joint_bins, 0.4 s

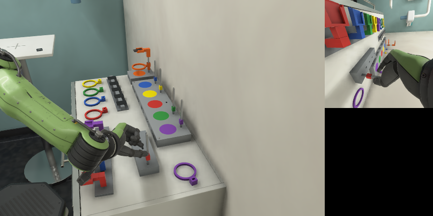R joints -34 74 29 76 4, 270 -721 91, 69 -35 -63, 48 87 4, 10, tips 15 29 124, 16 65 125, 7 43 74, -10 40 66. Torso joints 776. Base. Camera -126 -1147 602, 63 55 -54, 66 -75 0

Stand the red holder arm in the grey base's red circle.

128 128 128 128 128 26 128 128 128 128 128 128 128 128 128 128 128 128 121 128 128 128
